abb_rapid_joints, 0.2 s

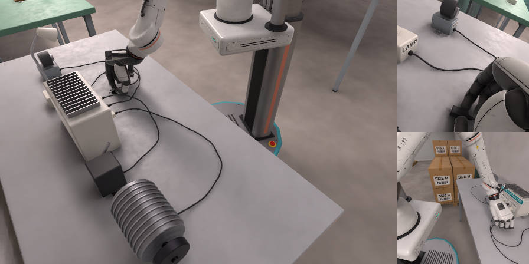R joints -35 39 109 -76 55 143, 605 201 858, 24 8 -97, 39 -92 2, 1, tips 24 49 154, 26 82 156, 9 62 104, -14 57 93, -30 55 84. Torso joints 591. Base. Camera 542 1060 1457, -20 -67 -71, -96 29 0
MoveAbsJ [-35.4,39.2,108.7,-76.0,54.9,142.6], vmax, fine, tool0;
g_MoveTo 1.4;
Set_thumb [24.4,49.0,154.1];
Set_index [25.7,81.8,156.3];
Set_middle [9.1,61.7,104.4];
Set_ring [-13.9,57.1,93.1];
Set_little [-30.3,55.4,84.0];
Set_torso [590.7];
Set_base [0.0,0.0,0.0];

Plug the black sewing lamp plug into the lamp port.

MoveAbsJ [-35.5,38.5,108.8,-75.9,55.6,141.9], vmax, fine, tool0;
g_MoveTo 0.0;
Set_thumb [25.4,58.7,149.6];
Set_index [26.7,73.8,151.8];
Set_middle [9.0,61.7,100.1];
Set_ring [-13.8,57.1,89.0];
Set_little [-29.4,56.4,80.0];
Set_base [0.1,0.0,0.0];
